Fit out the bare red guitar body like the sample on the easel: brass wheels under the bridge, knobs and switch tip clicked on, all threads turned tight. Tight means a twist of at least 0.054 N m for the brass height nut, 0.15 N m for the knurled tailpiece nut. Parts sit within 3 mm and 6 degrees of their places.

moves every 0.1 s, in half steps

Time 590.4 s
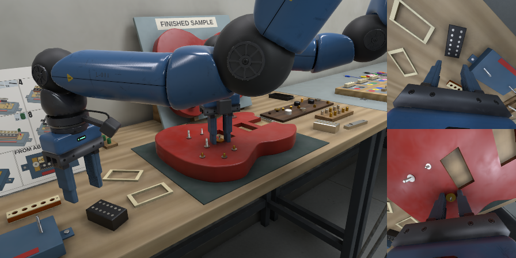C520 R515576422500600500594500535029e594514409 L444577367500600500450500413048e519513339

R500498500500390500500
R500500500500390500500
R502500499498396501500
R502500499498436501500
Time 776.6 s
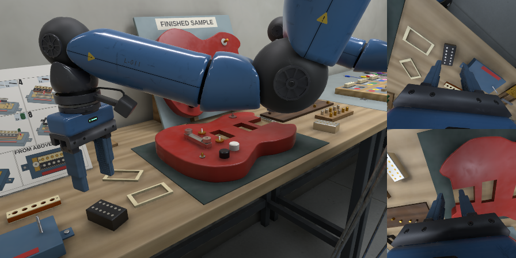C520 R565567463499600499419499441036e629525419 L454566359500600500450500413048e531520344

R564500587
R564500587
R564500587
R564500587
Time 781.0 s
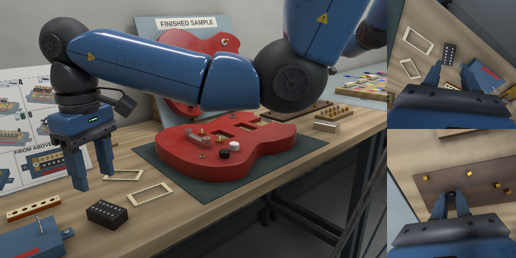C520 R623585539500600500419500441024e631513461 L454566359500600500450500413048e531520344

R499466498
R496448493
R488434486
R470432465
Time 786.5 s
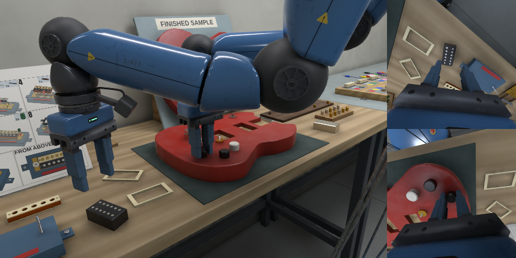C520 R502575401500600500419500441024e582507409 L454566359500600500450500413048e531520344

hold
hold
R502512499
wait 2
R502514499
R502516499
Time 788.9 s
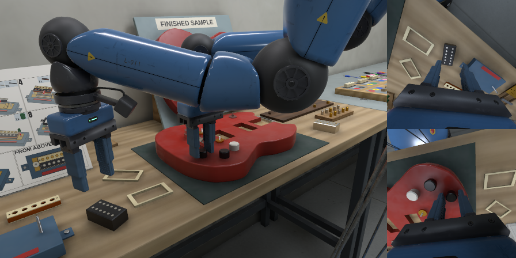C520 R503575401499600500419499441033e582508409 L454566359500600500450500413048e531520344

hold
hold
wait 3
R500484500
R501470502
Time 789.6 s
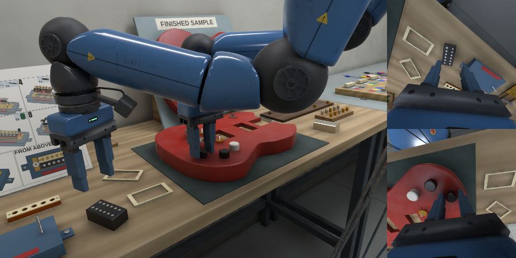C520 R503574401499600500419500441033e582508409 L454566359500600500450500413048e531520344

R512466514
R523470528500500500486
R539482549
R555496569
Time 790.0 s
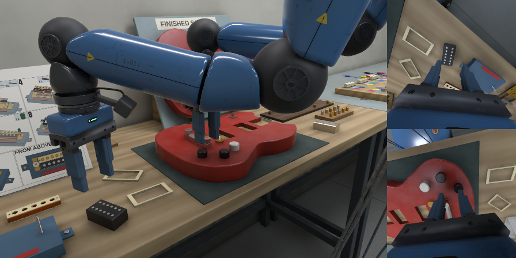C520 R507567407499600500419499441033e588512412 L454566359500600500450500413048e531520344

R564500583
R567500588
R569500587
R569500587
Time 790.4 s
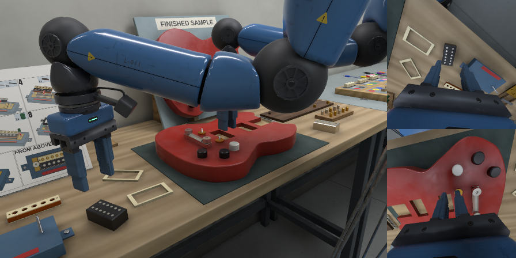C520 R522567426499600500419499441019e602519418 L454566359500600500450500413048e531520344

R567500588
R568502589
R568502589
R569500587
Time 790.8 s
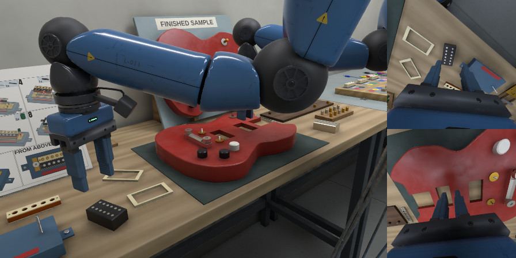C520 R537568445499600500419499441019e613522422 L454566359500600500450500413048e531520344

R569500587
R568500589
R568500589
R567500588
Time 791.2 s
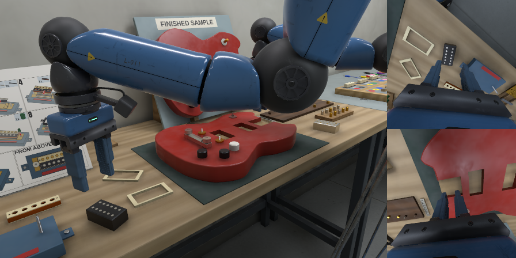C520 R552568465499600500419499441019e620524424 L454566359500600500450500413048e531520344

R567500588
R568500589
R568500589
R568500589
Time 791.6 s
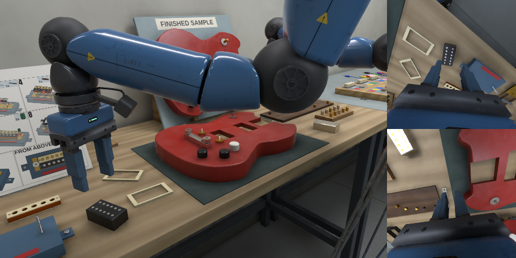C520 R567568484499600500419499441019e623524428 L454566359500600500450500413048e531520343

R568500589
R566500590
R566500590
R566498590
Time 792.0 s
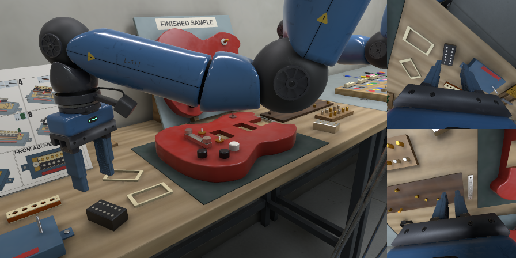C520 R582568503499600500419499441019e623522436 L454566359500600500450500413048e531520343

R568498589
R568500589
R568500589
R568498589
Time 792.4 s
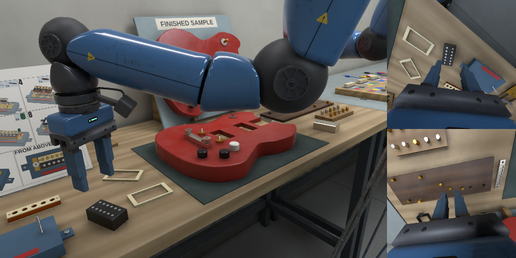C520 R596568520499600500419499441019e624518448 L454566359500600500450500413048e531520343

R567498588
R564502587
R556516575
R546532559
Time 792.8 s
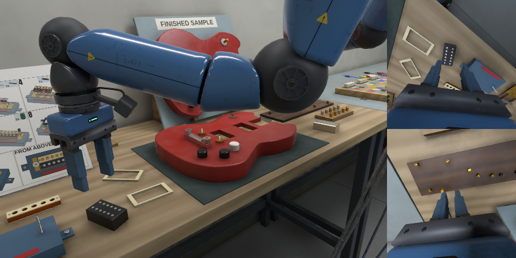C520 R612569541499600500419499441019e627511463 L454566359500600500450500413048e531520343

R527536535
R509530513
R501520502
R498510501
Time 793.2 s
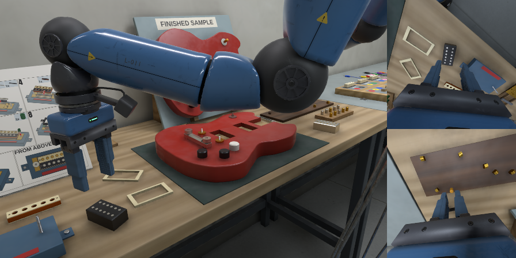C520 R616576546499600500419499441019e628508467 L454566359500600500450500413048e531520344

R498504501
R500502500
hold
hold
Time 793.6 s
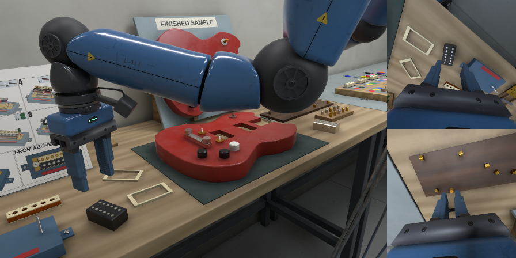C520 R616577546500600500419500441019e628508467 L454566359500600500450500413048e531520343

hold
hold
hold
R499516498
R499534498
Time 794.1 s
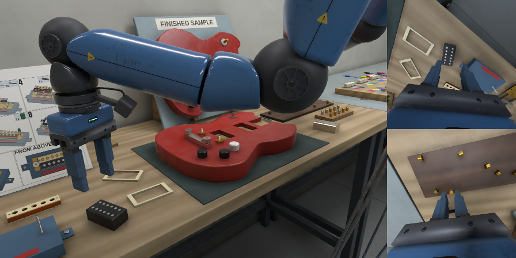C520 R615579546500600500419500441019e628508467 L454566359500600500450500413048e531520344

R500534500
R500526500
R502518499
R500510500
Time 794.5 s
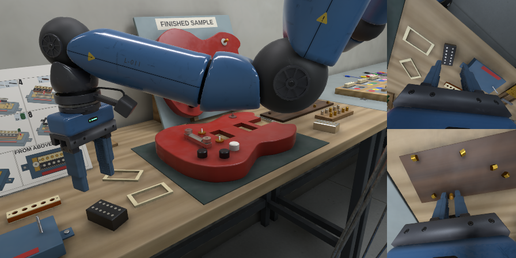C520 R615585546500600500419500441019e628507469 L454566359500600500450500413048e531520344

hold
hold
R502500499500500500481
R502500499
hold
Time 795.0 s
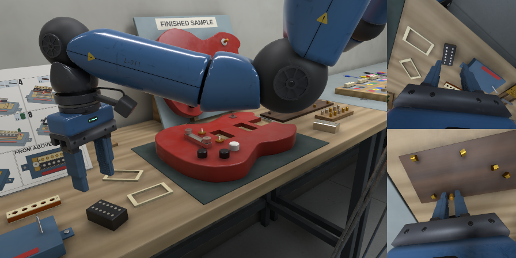C520 R615585546500600500419500441012e628507469 L454566359500600500450500413048e531520344

hold
hold
hold
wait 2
R500484500
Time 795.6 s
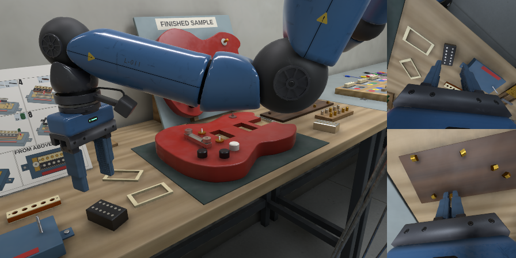C520 R615585546500600500419500441009e628507469 L454566359500600500450500413048e531520344

R499468498
R494448494
R487434487
R467432471
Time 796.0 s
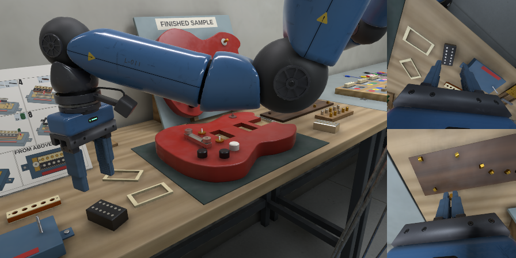C520 R613572544500600501419500441009e627510466 L454566359500600500450500413048e531520344

R442442452
R426464438
R417488432
R415500429
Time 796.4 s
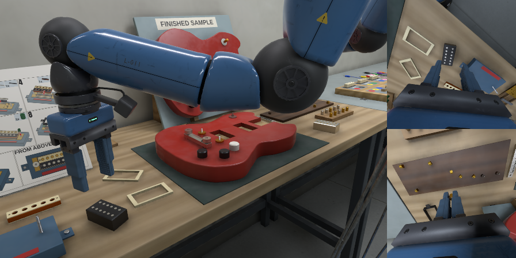C520 R599566532500600501419500441009e623515456 L454566359500600500450500413048e531520344

R415500429
R417500428
R418500429
R416500430
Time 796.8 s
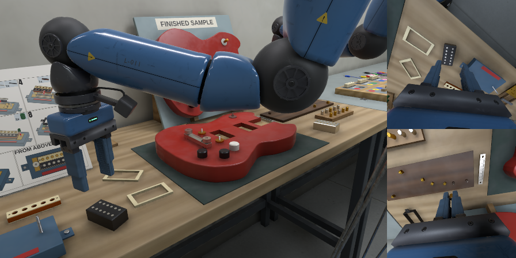C520 R578566515500600500419500441009e619518447 L454566359500600500450500413048e531520344

R416500430
R416500430
R416500430
R418500429
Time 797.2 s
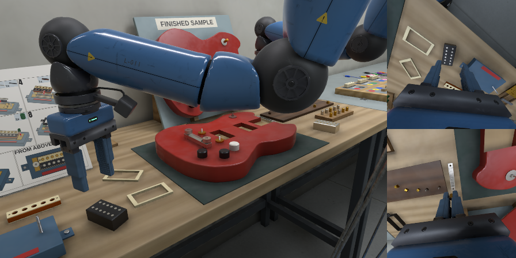C520 R560566499500600500419500441009e614519441 L454566359500600500450500413048e531520344

R419500431
R417500432
R417498432
R420498433
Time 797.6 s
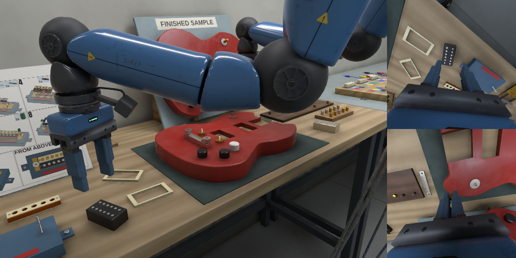C520 R541566484500600500419500441009e607518438 L454566359500600500450500413048e531520344

R429500439
R447500456
R468500473
R484498487
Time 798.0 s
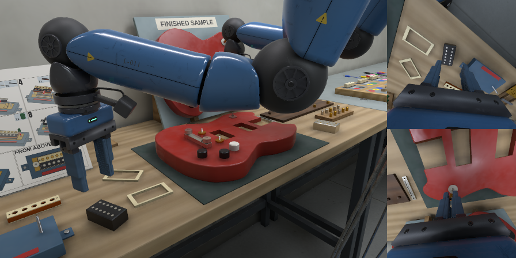C520 R531566476500600500419500441009e600516436 L454566359500600500450500413048e531520344

R494498494
hold
hold
R500500500
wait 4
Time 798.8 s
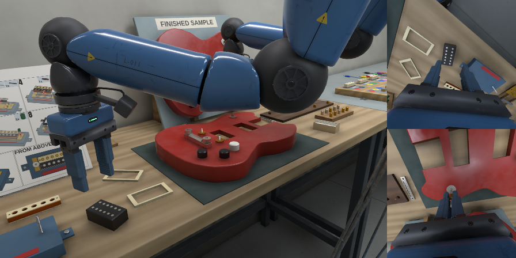C520 R530566475499600500419500441009e600515436 L454566359500600500450500413048e531520344

R500512500
R500524500
R500524500
R500518500
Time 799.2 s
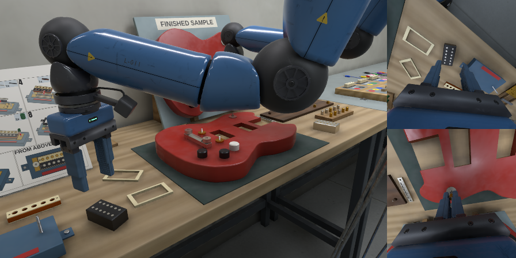C520 R530570475500600500419500441009e600515436 L454566359500600500450500413048e531520344

R500516500
R500512500
R500508500
R500508500
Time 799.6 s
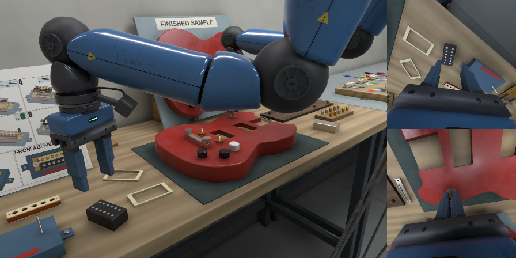C520 R530572475499600500419500441009e600515436 L454566359500600500450500413048e531520344

hold
hold
R500512500
R500516500
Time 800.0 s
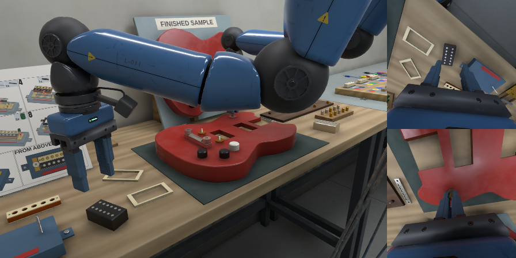C520 R530573475499600500419500441009e600515436 L454566359500600500450500413048e532520344

hold
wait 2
R500510500
R500514500
hold
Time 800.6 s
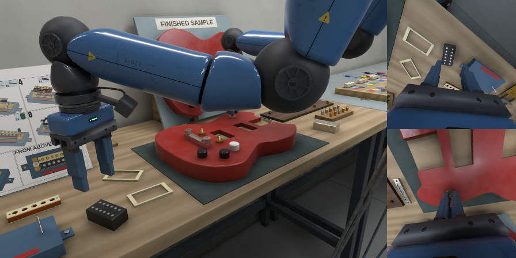C520 R530573475499600500419500441009e600515436 L455566359500600500450500413048e531520344

hold
hold
R500510500
R500504500
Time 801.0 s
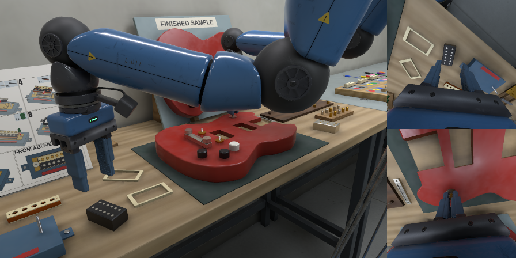C520 R530573475499600500419500441009e600515436 L454566359500600500450500413048e532520344

R500500500
R500498500
hold
R499496498
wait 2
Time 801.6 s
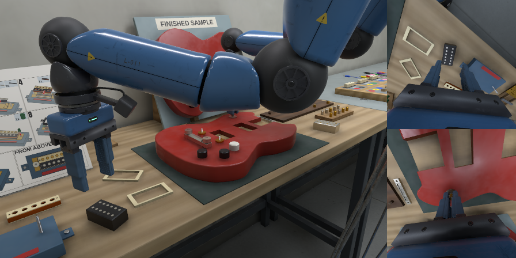C520 R530573475500600500419500441009e600516435 L454566359500600500450500413048e531520344

R500496500500500500510
R500496500500500500509
hold
hold
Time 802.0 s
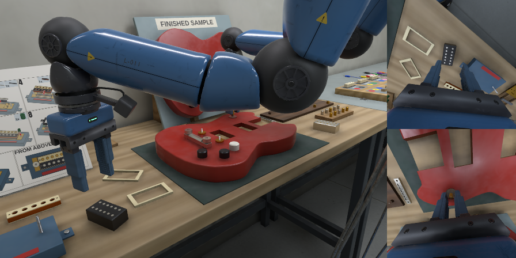C520 R530573475500600500419500441018e600515436 L454566359500600500450500413048e531520344

R502500499
hold
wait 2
R502488499
R503474498
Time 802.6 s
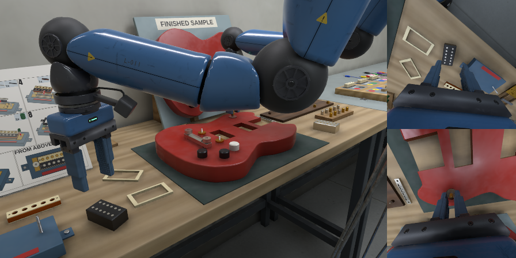C520 R530572475500600500419500441018e600516435 L454566359500600500450500413048e531520344

R513472498
R529480497500496500530
R553490494500494500500
R576496491500496500500
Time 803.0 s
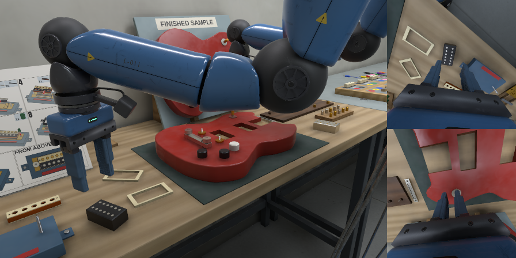C520 R535568475499600500420500440018e605518433 L454566359500600500450500413048e531520344

R591500489500496500500
R599500488499494498500
R604500487
R602500488500496500500
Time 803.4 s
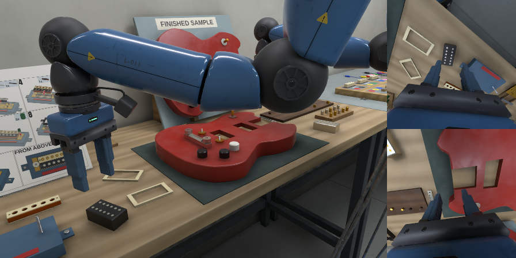C520 R558567472499600500423499437048e622524425 L454566359500600500450500413048e531520344

R602502488500494500500
R602502488501494497500
R604500487501496497500
R602500488500496500500
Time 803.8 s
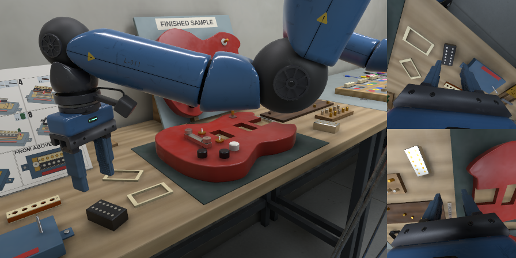C520 R578568470500600500425500434048e637525414 L454566359500600500450500413048e531520344

R601500489500496500500
R596504490502496499500
R583520491501494497500
R564536492499494498500
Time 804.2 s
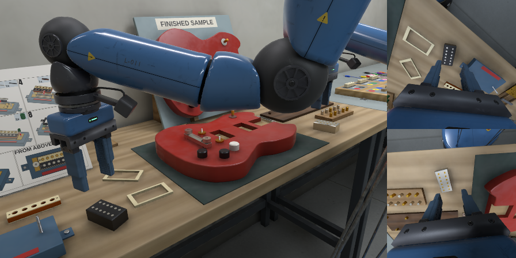C520 R602569467499600500428500431048e645524401 L454566359500600500450500413048e531520344

R537538495500496500500
R514532500502496499500
R504520502
R500510500
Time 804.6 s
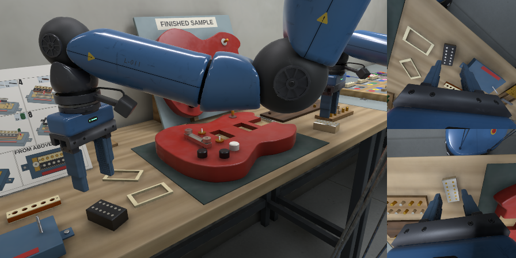C520 R607576466500600500430500429048e646523397 L454566359500600500450500413048e531520343

hold
hold
R500500500
hold
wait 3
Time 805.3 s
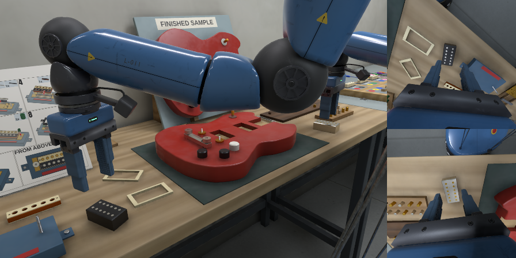C520 R606577466500600500430500429048e646523397 L454566359500600500450500413048e531520344

R500516500
R500532500500498500500
R500534500
R500526500
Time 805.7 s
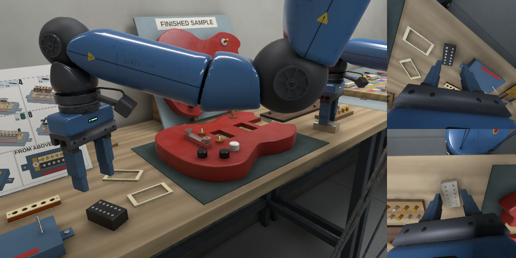C520 R606583466500600500430500428048e646523397 L454566359500600500450500413048e531520343

R500516500
R500508500
R500504500
hold
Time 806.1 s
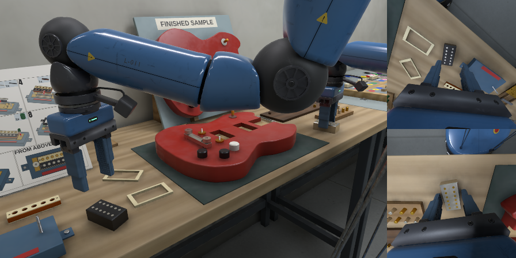C520 R606585466500600500430500428048e646523397 L454566359500600500450500413048e531520344

hold
R500498500500500500483
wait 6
R500500500500500500493
R500500500500500500504
hold
hold
hold
hold
hold
